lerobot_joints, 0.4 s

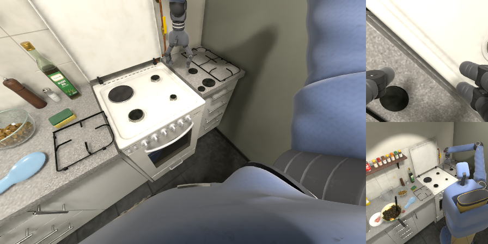R joints 121 29 -122 93 -72 26 91, 832 -194 107, 0 1 -100, 50 86 1, 84, tips 0 -55 177, 15 52 178, -15 52 178. Torso joints 588. Base. Camera 127 -24 513, 55 -15 -82, -27 -96 0
{"j1.pos": 121.2, "j2.pos": 29.3, "j3.pos": -122.4, "j4.pos": 93.4, "j5.pos": -72.1, "j6.pos": 26.1, "j7.pos": 90.7, "grip.pos": 55, "thumb_x.pos": 0.0, "thumb_y.pos": -54.6, "thumb_z.pos": 176.8, "index_x.pos": 15.2, "index_y.pos": 52.1, "index_z.pos": 178.0, "middle_x.pos": -15.2, "middle_y.pos": 52.1, "middle_z.pos": 178.0, "t1.pos": 588.4, "forward.pos": 0.0, "left.pos": 0.0, "turn_left.pos": 0.0}

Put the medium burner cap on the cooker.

{"j1.pos": 120.0, "j2.pos": 32.6, "j3.pos": -125.4, "j4.pos": 86.9, "j5.pos": -73.3, "j6.pos": 25.4, "j7.pos": 91.5, "grip.pos": 56, "thumb_x.pos": 0.0, "thumb_y.pos": -54.0, "thumb_z.pos": 176.9, "index_x.pos": 15.2, "index_y.pos": 52.6, "index_z.pos": 178.0, "middle_x.pos": -15.2, "middle_y.pos": 52.6, "middle_z.pos": 178.0, "t1.pos": 588.6, "forward.pos": 0.0, "left.pos": -0.1, "turn_left.pos": 0.0}
